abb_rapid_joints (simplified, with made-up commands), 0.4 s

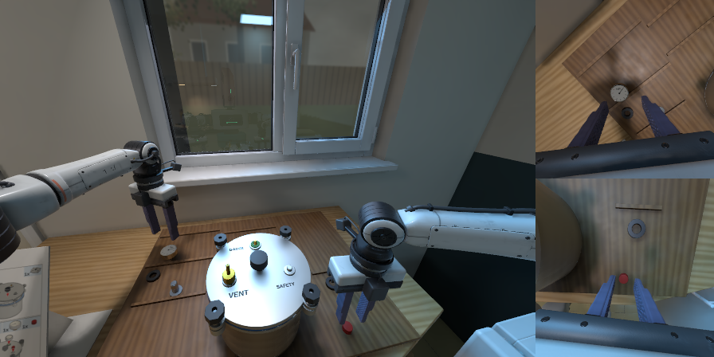R joints 100 53 -105 119 92 -82 -115, 393 -218 61, 0 0 -100, 0 -100 0, 38. L joints 98 22 -100 37 -80 92 -10, 636 282 127, -1 0 -100, -42 -91 0, 68. Torso joints 361. Base. Camera 162 -7 514, 91 -7 -41, -8 -100 0
T_ROB_R: MoveAbsJ [99.8,53.3,-104.5,119.2,91.6,-81.5,-115.0], v10, fine, tool0;
T_ROB_R: g_MoveTo 37.7;
T_ROB_L: MoveAbsJ [98.0,21.6,-100.1,36.5,-79.8,92.3,-10.4], v10, fine, tool0;
T_ROB_L: g_MoveTo 68.0;
Set_torso [360.5];
Set_base [0.0,0.0,0.0];

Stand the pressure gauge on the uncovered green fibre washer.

T_ROB_L: MoveAbsJ [94.2,20.0,-100.7,31.4,-79.8,88.7,17.0], v100, fine, tool0;
